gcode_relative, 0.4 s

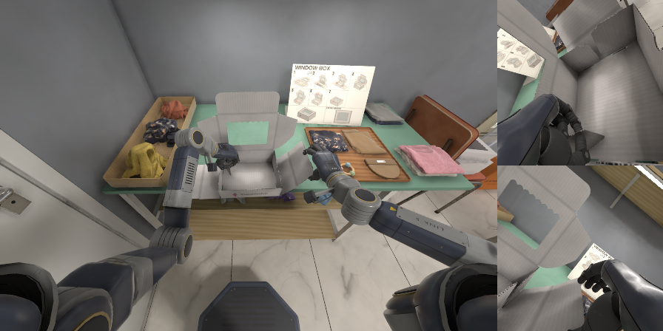R 514 -216 130, 61 9 -79, 78 11 61, 72, tips 14 3 124, 21 90 125, 4 90 125, -13 91 122, -27 92 108. L 576 82 45, 12 5 -99, -47 88 -1, 0, tips 18 -38 106, 20 -50 107, 6 -45 62, -10 -43 56, -22 -42 51. Base. Head 0 49. Camera 110 -1 585, 66 0 -75, 0 -100 0

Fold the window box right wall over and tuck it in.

T1 G91 G1 X2.5 Y44.6 Z38.6 A-0.1 B-0.3 C-2.6 S70.5
T1 M100 (thumb) 1.0 0.6 0.9
T2 G91 G1 X0.0 Y0.0 Z0.0 A0.0 B0.0 C0.0 S0.1
